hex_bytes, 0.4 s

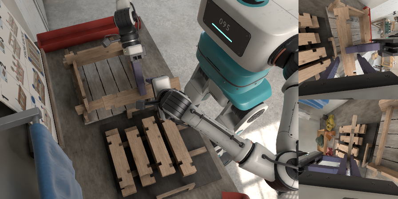R -21 717 499, 23 71 -67, -23 71 67, 11. L 15 713 498, -23 71 67, -23 -71 67, 72. Base. Camera 1709, 1 84 54, 100 -1 0

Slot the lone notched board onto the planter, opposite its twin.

82F8167DC7928057FBFF17F57BA68686D88476F83B800800800
